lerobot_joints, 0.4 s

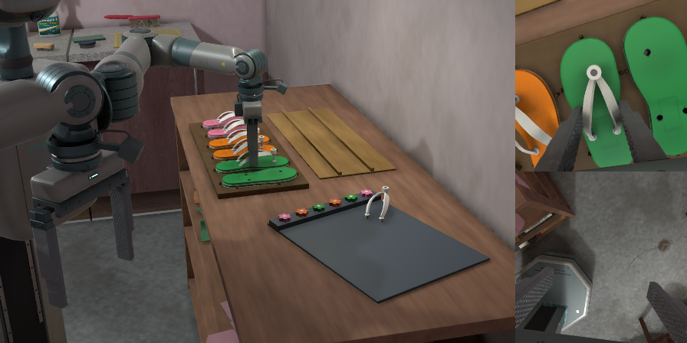R joints 120 56 -96 120 -66 98 -116, 473 -294 249, 0 0 -100, 0 -100 0, 128. L joints 89 124 -92 126 -91 88 -144, 190 631 48, -1 1 -100, 56 -83 -1, 48. Torso joints 623. Base. Camera 1112 -925 753, -47 80 -38, 87 49 -3
{"right_j1.pos": 120.1, "right_j2.pos": 56.2, "right_j3.pos": -96.3, "right_j4.pos": 119.6, "right_j5.pos": -66.1, "right_j6.pos": 98.0, "right_j7.pos": -115.8, "right_grip.pos": 100, "left_j1.pos": 89.2, "left_j2.pos": 124.4, "left_j3.pos": -92.1, "left_j4.pos": 126.4, "left_j5.pos": -91.4, "left_j6.pos": 88.0, "left_j7.pos": -144.2, "left_grip.pos": 37, "t1.pos": 623.3, "forward.pos": 0.0, "left.pos": 0.0, "turn_left.pos": 0.0}

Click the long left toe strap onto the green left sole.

{"right_j1.pos": 120.3, "right_j2.pos": 56.2, "right_j3.pos": -96.2, "right_j4.pos": 119.6, "right_j5.pos": -65.9, "right_j6.pos": 98.2, "right_j7.pos": -115.8, "right_grip.pos": 100, "left_j1.pos": 89.9, "left_j2.pos": 124.9, "left_j3.pos": -91.8, "left_j4.pos": 127.0, "left_j5.pos": -91.3, "left_j6.pos": 88.5, "left_j7.pos": -144.2, "left_grip.pos": 49, "t1.pos": 622.2, "forward.pos": 0.1, "left.pos": 0.0, "turn_left.pos": 0.0}
